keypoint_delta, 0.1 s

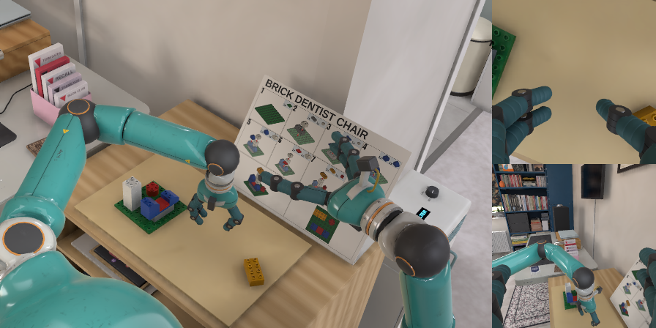R 153 639 729, -61 7 79, 79 -2 62, 126, tips 0 -75 146, 12 74 147, -12 74 147. L 27 1054 974, -1 98 18, 94 7 -33, 45, tips 0 31 146, 12 -30 147, -12 -31 146. Base. Camera 1140, 6 67 74, 100 -9 0

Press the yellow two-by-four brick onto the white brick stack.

R500499500t500500500 L541503461498497522491499493t500500500i500500500m500500500 B500500500
